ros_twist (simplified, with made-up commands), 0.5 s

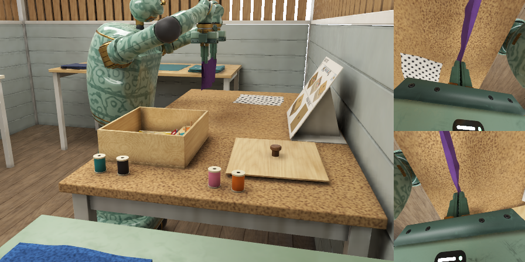R 459 -83 1049, 1 -1 -100, 100 1 1, 2. L 459 95 1051, 0 0 -100, -100 -1 0, 2. Base. Camera 818 -1603 1202, -24 93 -29, 97 25 0

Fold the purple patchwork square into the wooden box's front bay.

right_twist: {linear: {x: 0.000, y: 0.000, z: 0.000}, angular: {x: 0.00, y: 0.00, z: 0.00}}
right_gripper: {position: 0.001}
left_twist: {linear: {x: 0.000, y: 0.000, z: 0.000}, angular: {x: 0.00, y: 0.00, z: 0.00}}
left_gripper: {position: 0.001}
cmd_vel: {linear: {x: -0.049, y: -0.192}, angular: {z: 0.006}}
